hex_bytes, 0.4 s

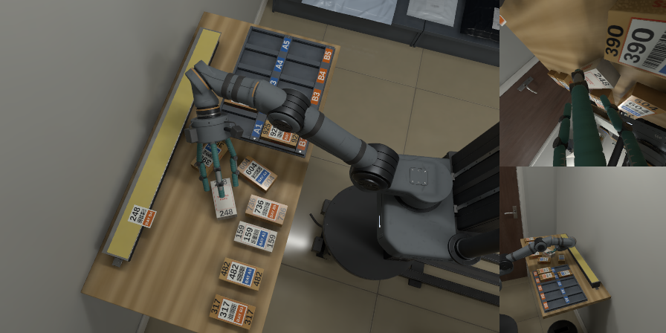R -78 1011 306, 14 58 -80, -9 81 58, 80. Camera 1028, 0 94 34, 100 0 0

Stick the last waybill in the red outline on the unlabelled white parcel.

8827377C37F690E8C6B0B
